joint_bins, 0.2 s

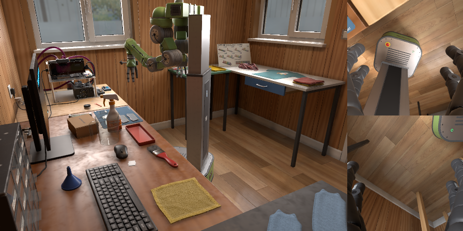R joints 72 -52 87 76 123 143 -38, 173 -475 114, 0 0 -100, 0 100 0, 126, tips 18 -74 147, 18 74 147, -18 74 147, -18 -74 147. L joints -26 -33 92 59 105 165 -123, 400 36 177, 0 0 -100, 27 -96 0, 115, tips 18 66 147, 18 -65 147, -18 -65 147, -18 65 147. Torso joints 677. Base. Camera -561 1742 597, 32 -88 -35, -94 -34 -2

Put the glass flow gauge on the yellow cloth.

128 128 128 128 128 128 128 255 128 128 128 128 128 128 128 128 128 128 128 128 148 125 122 137 129 128 157 200 128 125 128 128 133 128 128 133 128 128 123 128 128 128 128 128
